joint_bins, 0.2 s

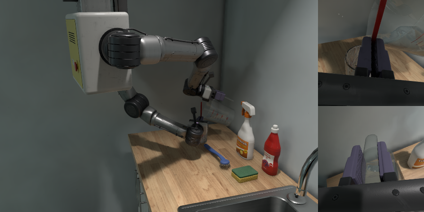R joints 86 -11 -134 69 -144 88 -47, 637 20 261, 85 -44 -29, -46 -89 0, 22. L joints 24 -10 -57 53 -77 -99 -75, 518 31 140, 69 72 8, 72 -70 0, 5. Torso joints 618. Base. Camera -215 -1036 663, 40 86 -32, 91 -42 -2

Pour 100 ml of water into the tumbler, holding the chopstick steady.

129 125 125 131 125 137 133 1 128 128 128 128 128 128 128 16 128 128 128 128
